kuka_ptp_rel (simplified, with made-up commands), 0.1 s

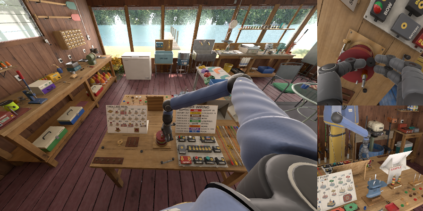R joints 84 50 -116 110 -63 -14 -34, 635 -311 99, 0 0 -100, -100 -3 0, 19, tips 0 -22 159, 15 20 160, -15 20 160. Torso joints 921. Base. Camera 136 -40 936, 72 -28 -63, -37 -93 0

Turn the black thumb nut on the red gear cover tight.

PTP_REL {A1 0.42, A2 -0.08, A3 -0.63, A4 0.09, A5 0.36, A6 0.17, A7 -9.10}
GRIP(13.9)
SET_thumb({thumb_x 0.0, thumb_y 4.6, thumb_z -0.3})
SET_index({index_x 0.0, index_y -2.7, index_z -0.2})
SET_middle({middle_x 0.0, middle_y -2.9, middle_z -0.1})
